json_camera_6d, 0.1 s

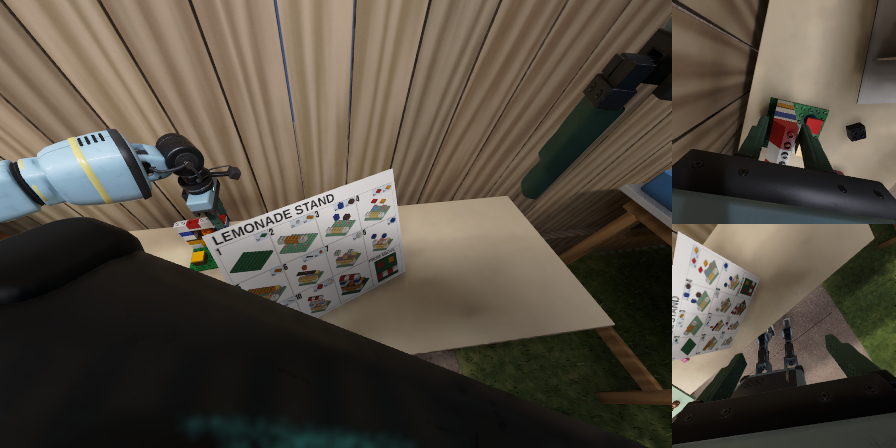R 223 -19 172, 0 62 79, 94 27 -21, 110. L -327 -18 634, -1 61 79, 20 78 -59, 43. Base. Head 20 52. Camera 1376, 0 -62 -79
{"right": {"position": [0.223, -0.019, 0.172], "rotation": [0.344, -0.738, 0.580, 0.939, 0.271, -0.212], "gripper": 0.110}, "left": {"position": [-0.327, -0.018, 0.634], "rotation": [0.979, -0.158, 0.130, 0.204, 0.779, -0.593], "gripper": 0.043}, "base": [0.000, 0.000, 0.000], "head": [0.351, 0.906]}

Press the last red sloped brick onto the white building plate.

{"right": {"position": [0.223, -0.019, 0.173], "rotation": [0.344, -0.738, 0.580, 0.939, 0.271, -0.212], "gripper": 0.110}, "left": {"position": [-0.327, -0.019, 0.632], "rotation": [0.979, -0.157, 0.131, 0.204, 0.779, -0.594], "gripper": 0.050}, "base": [0.000, 0.000, 0.000], "head": [0.350, 0.906]}
